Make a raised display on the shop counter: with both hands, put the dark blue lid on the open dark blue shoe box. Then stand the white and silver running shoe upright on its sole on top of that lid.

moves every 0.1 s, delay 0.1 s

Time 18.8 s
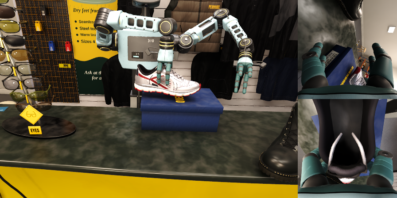C523 R520566462499600500517500598067t519458631i519542631m481545632r481456632e451509494 L607569460472562427475422443111t519566631i519434631m481434631r481566631e609503570

R525506515500490499500
R512503509
hold
hold
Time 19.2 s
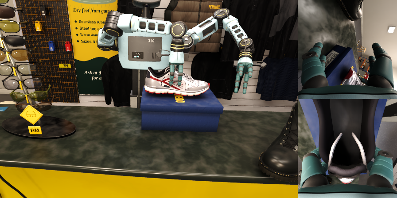C523 R531569467499600500503500600067t519458631i519542631m481545632r481456632e460512495 L608569460472562427475422443111t519566631i519434631m481434631r481566631e609503570

R499498502
hold
hold
R499502501
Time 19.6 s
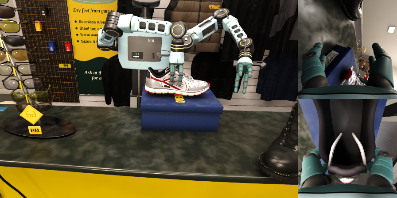C523 R531569467500600500503500600067t519458631i519542631m481545632r481456632e460512495 L607569460472562427475422443111t519566631i519434631m481434631r481566631e609503570

R498506501
R498508501
R498508501
hold
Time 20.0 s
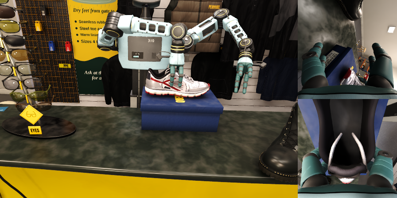C523 R531572467500600500503500600067t519458631i519542631m481545632r481456632e460513495 L607569460472562427475422443111t519566631i519434631m481434631r481566631e609503570

R499502502
hold
hold
hold
hold
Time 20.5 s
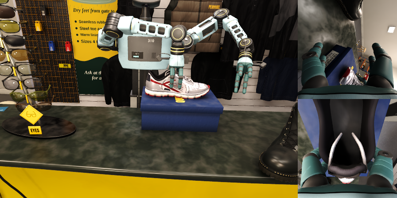C523 R531573467500600500503500600067t519458631i519542631m481545632r481456632e460513495 L607569460472562427475422443111t519566631i519434631m481434631r481566631e609503570

R498500502
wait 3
Rt500511500i500482499m500481499r500518499
Rt500501500i500501500m500501500r500501500
R499498502t500498500i500502500m500502500r500498500
R499497502t500496500i500503500m500503500r500496500
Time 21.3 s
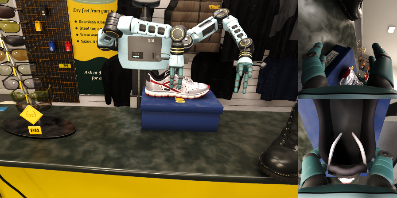C523 R531573467500600500503500600070t519457631i519543631m481546632r481455632e459513495 L607569460472562427475422443111t519566631i519434631m481434631r481566631e609503570

R499492502t500488500i500509500m500509500r500490500
R498486502t500478499i500521499m500520499r500479499
R497477502t500483499i500517499m500517499r500483499
R497468502t500492500i500510499m500506499r500493499
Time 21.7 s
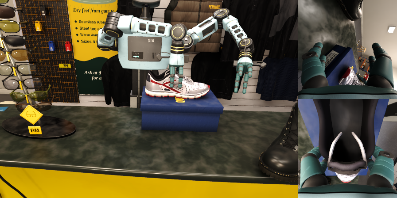C523 R531571467500600500503500600094t519444631i519554632m481557632r481444632e459513495 L607569460472562427475422443111t519566631i519434631m481434631r481566631e609503570

R496459503t500500501i500502500
R494455505
R489454510t500501500
R484457515
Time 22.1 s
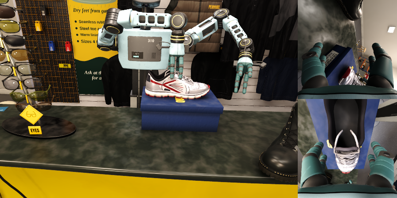C523 R531559468500600500503500600111t519436631i519563631m481563631r481437631e459508497 L607569460472562427475422443111t519566631i519434631m481434631r481566631e609503570

R478463520
R476468522
R477475520
R482481517
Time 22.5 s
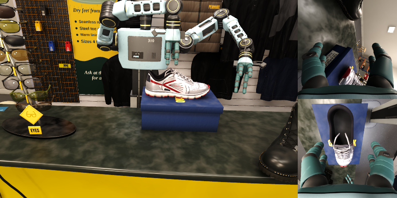C523 R525545473500600500503500600110t519437631i519563631m481563631r481437631e452501499 L607569460472562427475422443111t519566631i519434631m481434631r481566631e609503570

R488489511
L500499501
hold
hold
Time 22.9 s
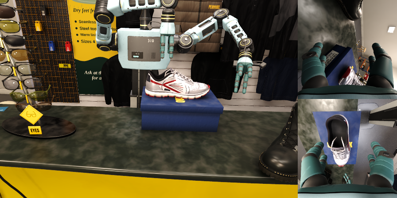C523 R520540477500600500503500600110t519437631i519563631m481563631r481437631e448498500 L607569460472562427475422443111t519566631i519434631m481434631r481566631e609503570

hold
hold
hold
hold
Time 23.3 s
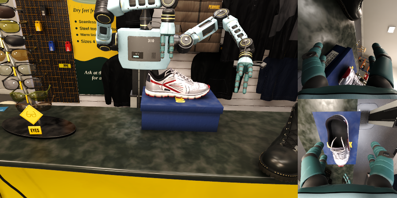C523 R520540477500600500503500600110t519437631i519563631m481563631r481437631e448498500 L608569460472562427475422443111t519566631i519434631m481434631r481566631e609503570

hold
hold
hold
hold
